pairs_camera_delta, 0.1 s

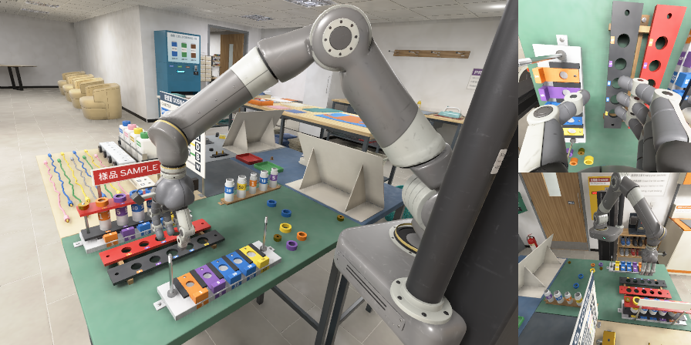R -224 166 726, -9 92 39, -65 -35 67, 46, tips 0 -38 176, 30 31 178, 0 32 178, -30 31 178. Base. Camera 1347, 8 -93 -37

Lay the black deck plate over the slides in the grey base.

position x=-10 y=-4 z=+13 grip=-5 thumb thumb_x=+0 thumb_y=+3 thumb_z=+0 index index_x=+0 index_y=+1 index_z=+0 middle middle_x=+0 middle_y=+1 middle_z=+0 ring ring_x=+0 ring_y=+1 ring_z=+0 | base forward=+0 left=+0 turn_left=+0.0
